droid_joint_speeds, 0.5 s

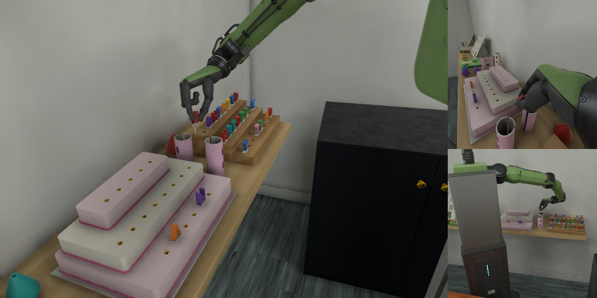R joints -43 78 55 66 91, 298 -553 169, 15 55 -82, 96 12 26, 0, tips 15 35 124, 16 55 126, 6 45 64, -10 42 58. Torso joints 802. Base. Camera 328 193 478, -11 -87 -48, -99 15 -4

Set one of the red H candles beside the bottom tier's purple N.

[0.10, 0.10, 0.74, -1.56, -0.21, 1.00, 0.000, 0.000, 0.000, 0.000, 0.000, 0.000, 0.000, 0.000, 0.000, 0.000, 0.000, 0.000, -0.001, 0.000, 0.000, 0.000]
